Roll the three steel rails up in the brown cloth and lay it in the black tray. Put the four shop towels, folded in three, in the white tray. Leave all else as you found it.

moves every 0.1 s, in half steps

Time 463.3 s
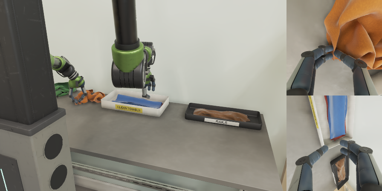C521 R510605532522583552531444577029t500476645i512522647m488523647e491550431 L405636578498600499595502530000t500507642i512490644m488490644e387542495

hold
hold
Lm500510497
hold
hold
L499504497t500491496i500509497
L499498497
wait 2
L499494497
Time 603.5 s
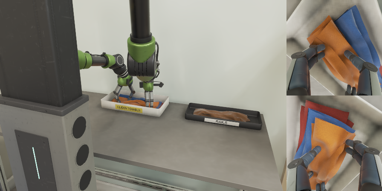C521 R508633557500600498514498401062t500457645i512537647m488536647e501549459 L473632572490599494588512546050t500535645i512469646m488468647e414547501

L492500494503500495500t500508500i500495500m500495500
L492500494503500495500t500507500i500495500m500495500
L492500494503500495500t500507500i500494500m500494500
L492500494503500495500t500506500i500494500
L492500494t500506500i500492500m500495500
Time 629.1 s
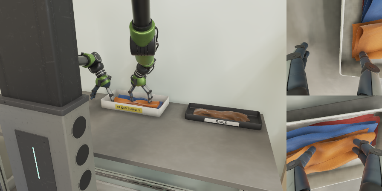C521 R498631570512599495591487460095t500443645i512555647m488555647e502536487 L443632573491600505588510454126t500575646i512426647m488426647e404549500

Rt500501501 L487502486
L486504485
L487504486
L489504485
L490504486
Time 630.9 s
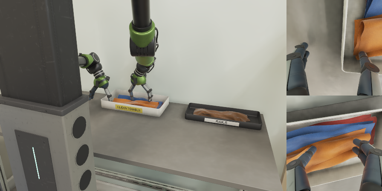C521 R498629570513599495590486460093t500444646i512555647m488555647e502537486 L440632570491599505588510454126t500574646i512426647m488426647e403550497

R501484498t500501500i500499500 L505500506
R503482495t500501500 L507500507501500503500
R506482495t500501500 L506500509t500498500
R511482491t500504500i500497500m500496500 L508498510
R514482490t500501500i500499500m500499500 L509498511t500499500
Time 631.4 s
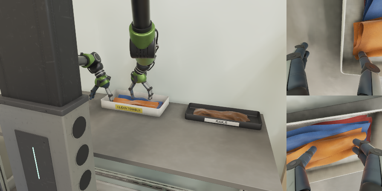C521 R499626569513599495590486460093t500445646i512555647m488555647e502539484 L442632572490599504588510454126t500573646i512426647m488426647e404549499

R516482487t500505500i500496500m500497500 L509498511
R517482485t500501500i500499500m500499500 L509498511t500501500
R519482486t500499500 L509496511
R518482488t500499500i500499500m500499500 L509496511t500501500
R518486488 L509496511
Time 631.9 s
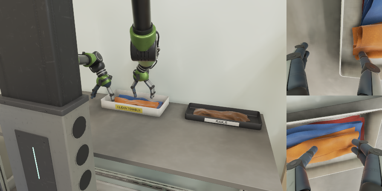C521 R503623567513599495590486460088t500447646i512552647m488552647e503541480 L443632574490599505588511454126t500574646i512426647m488426647e405548502

R518486488i500499500m500500499 L509498511
R518486488t500504500i500497500m500497500 L509496511t500501500
R518486488t500502500i500498500m500498500 L509496511
R518488488t500505500i500496500m500496500 L509496511
R518490488t500500499i500499500m500499500 L508498510
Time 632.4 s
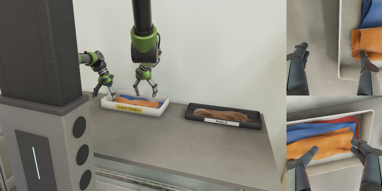C521 R506621565513599495590486460082t500450646i512549647m488549646e504542477 L445632577490599505588511454126t500575646i512426647m488426647e407547505

R517492490t500501500m500499500 L508498510
R516492491i500499500m500499500 L508496510
R514492490 L506496509
R513492492 L505496506
L505498503t500500499
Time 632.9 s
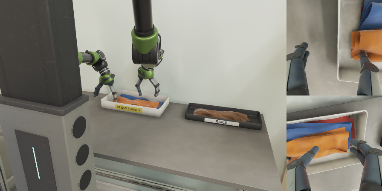C521 R509619564513599495590486460080t500451646i512548647m488548646e505543476 L446631579490599505588511454126t500575646i512426647m488426647e408546507

R506496495
hold
hold
hold
L498498499t500500501
hold
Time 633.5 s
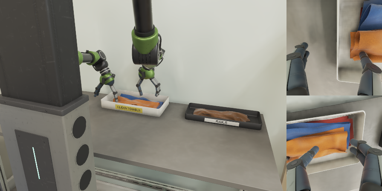C521 R510619563513599495590486460080t500451646i512548647m488548646e505543475 L447631579490599505588511454126t500575645i512426647m488426647e408546508

hold
hold
L498498499
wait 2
R498496499t500502500i500498500m500498500 L499482497t500497501i500502501m500502501
R499492497500496500500t500506500i500495500m500495500 L499466497t500493502i500506502m500505502
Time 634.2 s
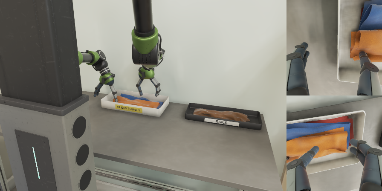C521 R510619563513599495590486460079t500451646i512547647m488548646e505543476 L447631580490599505588511454126t500575646i512426647m488427647e408546508

R499490497498488499500t500503500i500498500m500497500 L499454497502502501500t500498500i500501500m500501500
R501490496499480497500t500508500i500494500m500493500 L499450497502504501500t500496501i500503501m500503501
R501492491499472497500t500499500i500499500m500500501 L503454495502512501500t500501499i500500499m500500499
R501494488499468497500t500501500m500499500 L506458495502522501500t500494499i500506499m500506499
R503494485499464497500t500498500m500501500 L513464492501530503500t500493499i500506499m500506499
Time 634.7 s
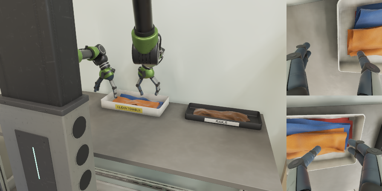C521 R510618563515599496595485472070t500456646i512543647m488543647e505543476 L447622579489599506586512450120t500569647i512432648m488432648e407547505

R503494482498464496500t500501500i500499500 L518466488502534504500t500498500i500501500m500501500
R505494479499462494500t500504500i500496500m500497500 L524468487502536504500t500500499i500500499m500500499
R503496478499460494500t500502500i500497500 L527472485503538502500t500493499i500508499m500508499
R504498476499458494500t500505500i500496500m500496500 L527478485503540502500t500490499i500510499m500510499
R503498478498456496500t500501500i500499500m500498500 L526484484503542502500t500489500i500511500m500511500
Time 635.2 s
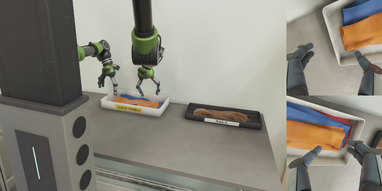C521 R511617559518598500598482497064t500459646i512540647m488540647e504543475 L451617577490599511571515431101t500559646i512441647m488441647e409547505

R502498480499456497500t500505500i500496500m500497500 L523490484503544502500t500499500i500501500m500501500
R501498481499454497500t500501500i500499500m500499500 L523494484505544503500t500494501i500505501m500505501
R503500482501454496500i500499500m500499500 L523496484505544503500t500496500i500505500m500505500
R503500482501454496500t500501500 L521498483505544503500t500492500i500509500m500509500
R503500482502454497500t500500499i500499500m500498500 L520498485506546502500t500500499i500501500m500501500
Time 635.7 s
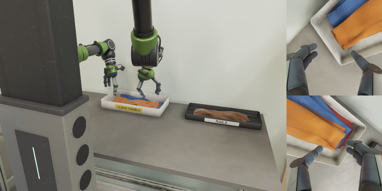C521 R511617556520598506594479526059t500462646i512538647m488539647e504544473 L456616575492598517548519414084t500551646i512450647m488450647e411547505

R503498482502454497500t500501500i500498500m500497500 L519498484506546502500t500494500i500504500m500504500
R501500481502454497500t500504500i500497500m500497500 L517498485506546502500t500496500i500504500m500505500
R501500484501454496500t500502500i500497500m500497500 L517498485506546502500t500492500i500508500m500508500
R501500484501454496500t500505499i500496499m500496499 L516498487505544503500t500496500i500505500m500505500
R502500487501454496500t500501500i500498500m500498500 L514498487505544503500t500496500i500505500m500505500
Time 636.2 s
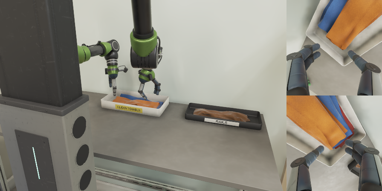C521 R512617554519597513581476553052t500465645i512535646m488535647e503545471 L460616573496597522519523405070t500544646i512457647m488457647e413547504

R502500487501456498500 L510498490504542501500t500495500i500505500m500505500
R502502487501458498500t500500501 L508500491504542501500i500505500m500505500
R502502487501460498500i500499500m500499500 L507504490504540501500t500495500i500505500m500505500
R502504487502460497500t500501500 L506506492503540499500t500495500i500505500m500505500
R501504488502462497500t500504499i500497500m500496500 L506508492503538499500t500498500i500501500m500501500
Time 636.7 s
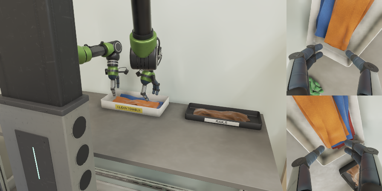C521 R512618552516597519565475572050t500466646i512534647m488534647e503546469 L461616571502597525495525403058t500538646i512463647m488463647e414547503

R501504491502464497500t500501500i500499500m500499500 L505508493503536499500t500494499i500504499m500504499
R501504491501466498500t500504500i500497500m500497500 L505510493503532499500t500497500i500504500m500504500
R501504491501468498500t500501500i500499500m500499500 L502510494503530499500t500496499i500504499m500504499
R501506491503470499500t500499500 L502512494503528499500t500499500i500503500m500503500
R500504493503474499500 L501510496503526499500t500495500i500503500m500503500
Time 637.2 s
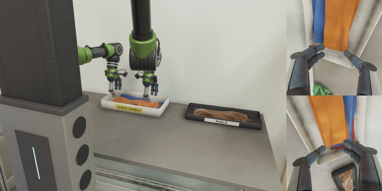C521 R513619550512596524544473586045t500469645i512531647m488531647e502547467 L463618571509596526471527408047t500532645i512468646m488468646e414547502

R502504494501482498500t500499500 L501506496502520501500t500490498i500507499m500507499
Lt500501500i500500501m500500501
R499500497 L499500497i500499500m500498500
R498498499500498500500
hold
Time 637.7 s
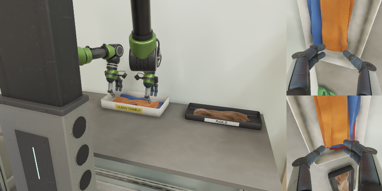C521 R513619550511596525537472589046t500468645i512531647m488531647e502547466 L463619570510596526463528411045t500532645i512470646m488469646e414547502

Li500499500
L499500497500498500500i500500501
R499500497496504502500t500504499i500497499m500497499 L501502496496492499500t500496500i500503500m500503500
R500502500492510504500t500503500i500497500m500497500 L502504494492484502500t500497500i500503500
R500504500489514505500t500504500i500497500m500497500 L503506492488478504500t500497500m500502500
R499506502488516506500t500500501 L503510492485474504500t500492498i500507499m500506499
